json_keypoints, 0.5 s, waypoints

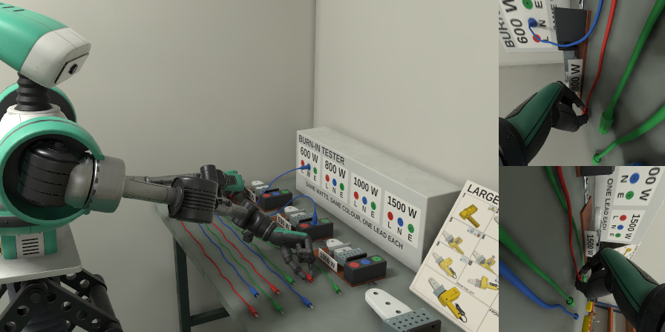R 611 -131 812, 1 -77 -64, 100 -3 5, 0, tips 14 37 124, 16 58 126, 7 44 63, -10 41 56, -22 41 51. L 630 449 812, 7 76 -65, -100 3 -6, 0, tips 13 -38 124, 16 -59 126, 7 -45 63, -10 -42 56, -22 -42 51. Base. Camera -15 -1216 1559, 37 86 -34, 91 -40 -2
{"right": {"points": [610.0, -38.5, 888.5, 601.2, -130.4, 811.2, 621.1, -131.0, 812.3], "thumb": [13.6, 36.7, 123.6], "index": [15.7, 57.8, 126.0], "middle": [6.6, 44.3, 63.4], "ring": [-10.2, 41.4, 56.5], "little": [-21.8, 41.3, 51.2]}, "left": {"points": [622.3, 357.5, 889.5, 620.4, 448.9, 811.1, 640.3, 448.2, 812.4], "thumb": [13.5, -37.7, 124.0], "index": [15.8, -59.5, 126.0], "middle": [6.7, -45.1, 63.0], "ring": [-9.9, -42.3, 56.0], "little": [-21.8, -41.9, 51.0]}, "base": [0.0, 0.0, 0.000]}

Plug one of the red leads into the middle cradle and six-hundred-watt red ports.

{"right": {"points": [611.7, -18.4, 955.1, 601.0, -109.2, 876.8, 621.3, -110.1, 877.6], "thumb": [14.9, 39.2, 123.0], "index": [16.8, 50.2, 124.0], "middle": [6.6, 45.0, 63.9], "ring": [-10.7, 42.8, 56.9], "little": [-20.9, 41.7, 52.0]}, "left": {"points": [620.2, 336.8, 956.1, 618.9, 427.9, 877.3, 638.8, 427.0, 878.5], "thumb": [15.3, -40.9, 123.5], "index": [16.7, -52.2, 124.7], "middle": [6.7, -44.2, 64.9], "ring": [-9.9, -42.7, 57.9], "little": [-20.8, -41.1, 52.9]}, "base": [0.7, -0.3, 0.000]}
